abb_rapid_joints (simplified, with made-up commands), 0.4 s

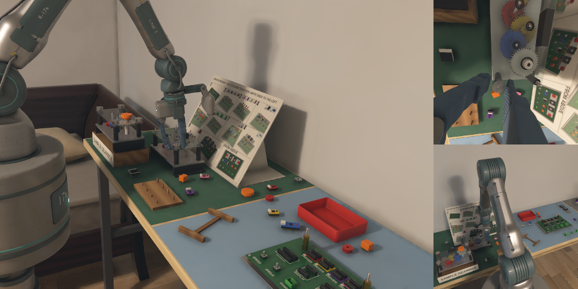R joints -25 31 119 -5 22 111, 485 205 902, 14 2 -99, 98 16 14, 30. Torso joints 199. Base. Camera 467 -1031 1363, 10 93 -35, 99 -9 5
MoveAbsJ [-25.3,30.6,119.4,-5.4,22.3,111.0], v10, fine, tool0;
g_MoveTo 30.2;
Set_torso [198.6];
Set_base [0.0,0.0,0.0];

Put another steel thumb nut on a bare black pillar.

MoveAbsJ [-25.3,29.6,119.3,-5.3,23.4,111.2], v10, fine, tool0;
Set_base [-0.1,0.2,0.0];
